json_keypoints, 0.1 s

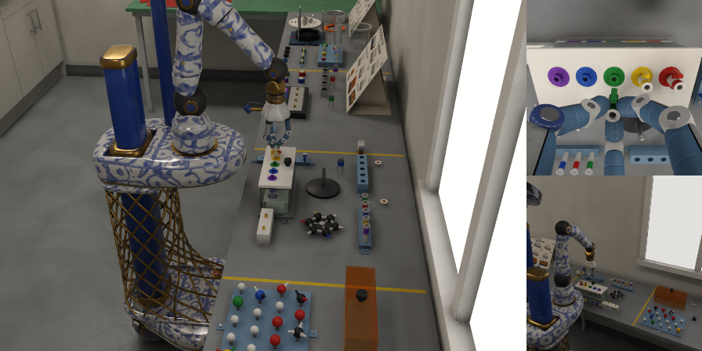R 342 -35 224, -1 0 -100, 49 87 0, 8, tips 0 -13 146, 10 5 146, -11 6 146. Base. Camera 520 -1665 1173, -11 83 -55, 99 12 -1
{"arm": {"points": [343.5, -35.4, 344.0, 335.3, -47.5, 224.1, 349.2, -22.9, 224.0], "thumb": [0.0, -13.2, 146.1], "index": [9.5, 5.4, 145.7], "middle": [-10.6, 6.2, 146.0]}, "base": [0.0, 0.0, 0.000]}

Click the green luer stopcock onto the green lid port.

{"arm": {"points": [343.5, -35.5, 343.6, 337.4, -44.1, 223.6, 347.3, -26.7, 223.5], "thumb": [0.0, -6.0, 143.1], "index": [3.4, -0.6, 141.6], "middle": [-3.6, 1.2, 141.9]}, "base": [0.1, 0.1, 0.000]}
